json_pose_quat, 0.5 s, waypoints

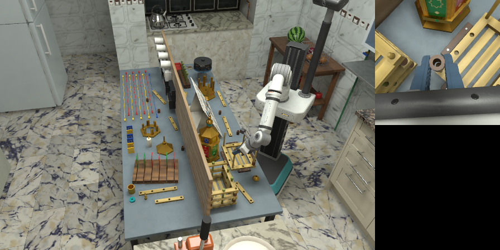R 676 6 161, 2 -61 -79, -100 -3 0, 19. Base. Camera 1823 480 1369, -62 -45 -64, -58 81 0
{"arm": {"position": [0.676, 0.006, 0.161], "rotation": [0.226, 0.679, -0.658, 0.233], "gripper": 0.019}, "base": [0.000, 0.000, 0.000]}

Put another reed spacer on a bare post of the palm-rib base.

{"arm": {"position": [0.676, 0.005, 0.090], "gripper": 0.009}}
